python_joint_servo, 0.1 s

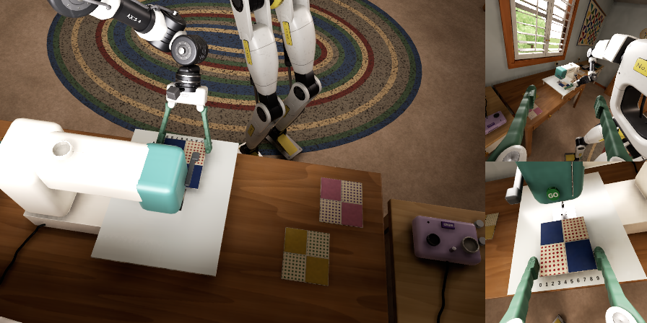R joints 18 79 -92 127 69 -60 -103, 225 -568 108, 46 -44 -77, -70 -72 0, 117. L joints 79 46 -40 110 -60 38 -109, 458 92 563, -19 -95 -26, -98 17 9, 124. Torso joints 545. Camera 748 -804 985, -38 33 -86, 60 80 4
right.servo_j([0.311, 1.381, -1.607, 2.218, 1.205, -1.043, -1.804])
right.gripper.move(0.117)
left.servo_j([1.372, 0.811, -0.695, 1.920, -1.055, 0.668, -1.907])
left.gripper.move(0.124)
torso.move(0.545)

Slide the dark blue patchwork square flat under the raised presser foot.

right.servo_j([0.292, 1.354, -1.612, 2.188, 1.277, -1.026, -1.854])
right.gripper.move(0.108)
left.servo_j([1.372, 0.811, -0.695, 1.919, -1.056, 0.669, -1.909])
